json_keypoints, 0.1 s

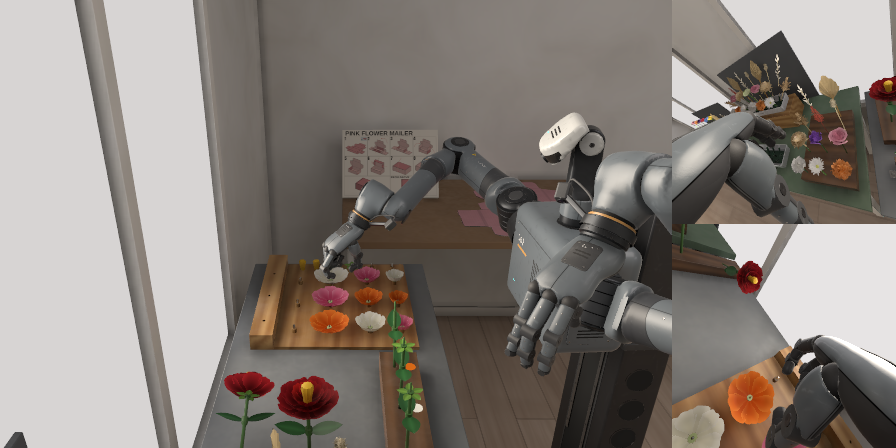R 539 -198 177, 0 0 -100, 92 40 0, 26, tips 17 17 107, 27 76 109, 6 44 75, -13 40 66. L 299 478 472, 0 0 -100, -82 -58 -1, 96, tips 17 13 122, 29 -106 123, 6 -107 125, -18 -107 121. Base. Camera 594 1067 910, -3 -91 -42, -100 4 -1
{"right": {"points": [539.3, -197.7, 297.2, 518.2, -207.2, 177.2, 560.5, -188.7, 177.2], "thumb": [16.8, 17.2, 107.4], "index": [26.7, 76.2, 109.0], "middle": [5.6, 43.6, 74.5], "ring": [-13.1, 40.0, 66.4]}, "left": {"points": [298.7, 477.9, 591.8, 251.9, 444.9, 471.4, 346.8, 511.6, 472.1], "thumb": [16.9, 12.6, 122.0], "index": [29.1, -106.0, 123.5], "middle": [5.6, -106.9, 124.6], "ring": [-18.0, -107.0, 121.0]}, "base": [0.0, 0.0, 0.000]}

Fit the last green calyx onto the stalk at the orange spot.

{"right": {"points": [532.0, -249.9, 280.1, 510.5, -259.7, 160.1, 553.2, -241.1, 160.0], "thumb": [16.9, 16.6, 108.2], "index": [27.0, 76.2, 109.0], "middle": [5.6, 43.6, 74.6], "ring": [-13.3, 39.8, 66.2]}, "left": {"points": [298.9, 477.8, 591.7, 252.0, 444.9, 471.4, 346.9, 511.6, 472.1]}}
